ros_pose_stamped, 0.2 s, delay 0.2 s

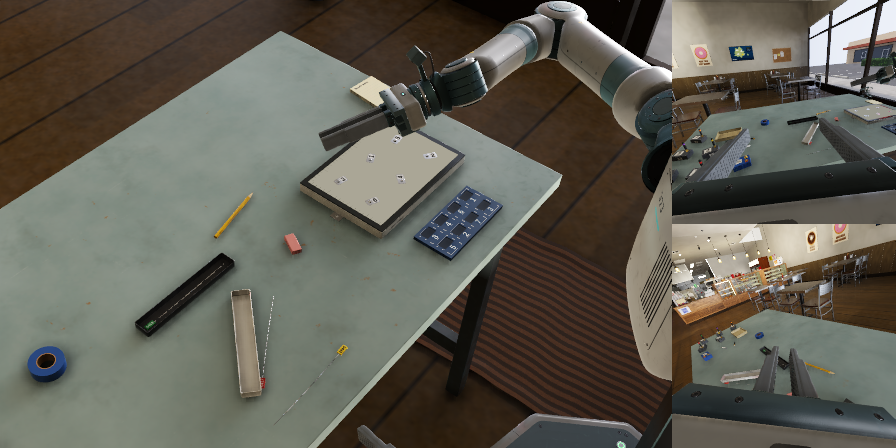R 640 -277 240, 88 35 -32, 22 -90 -38, 20. L 581 377 275, 69 -70 -18, -70 -71 6, 128. Camera 562 893 1248, 3 -69 -72, -99 -9 5
right_pose: {position: {x: 0.6396, y: -0.2765, z: 0.2402}, orientation: {x: -0.814, y: 0.013, z: -0.537, w: 0.223}}
right_gripper: {position: 0.0198}
left_pose: {position: {x: 0.5807, y: 0.3766, z: 0.2750}, orientation: {x: 0.719, y: -0.274, z: 0.581, w: 0.266}}
left_gripper: {position: 0.1280}

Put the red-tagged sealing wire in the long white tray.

right_pose: {position: {x: 0.6525, y: -0.2248, z: 0.2200}, orientation: {x: -0.837, y: 0.129, z: -0.440, w: 0.297}}
left_pose: {position: {x: 0.5805, y: 0.3766, z: 0.2751}, orientation: {x: 0.719, y: -0.274, z: 0.581, w: 0.266}}
